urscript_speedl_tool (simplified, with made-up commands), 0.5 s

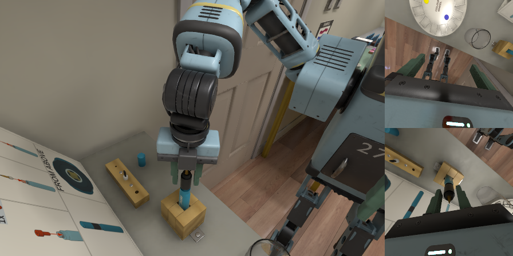R 14 378 303, 1 100 0, 100 -1 -2, 34. L 305 256 128, 0 100 0, -80 0 60, 110. Base. Camera 547, 5 62 78, 100 -7 0

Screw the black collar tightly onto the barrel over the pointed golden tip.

right: speedl(in_tool([0.001, 0.001, -0.002, 0.01, 0.00, -1.97]), a=5)
right: rq_move(176)
left: speedl(in_tool([0.000, 0.000, 0.000, 0.00, 0.00, 0.00]), a=5)
left: rq_move(0)
set_base([0.000, 0.000, 0.000])
